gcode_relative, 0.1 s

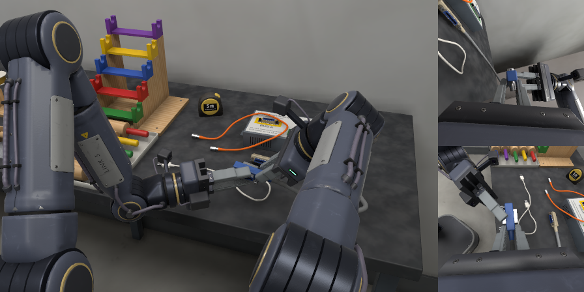R 482 316 130, -32 58 -75, 76 63 17, 17. L 446 337 118, 97 -23 4, -11 -32 94, 18. Camera 133 -220 631, 35 75 -57, 90 -44 -2

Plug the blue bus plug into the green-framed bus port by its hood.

T1 G91 G1 X0.0 Y0.0 Z0.0 A0.0 B0.0 C0.0 S42.0
T2 G91 G1 X0.0 Y0.0 Z0.0 A0.0 B0.0 C0.0 S0.3
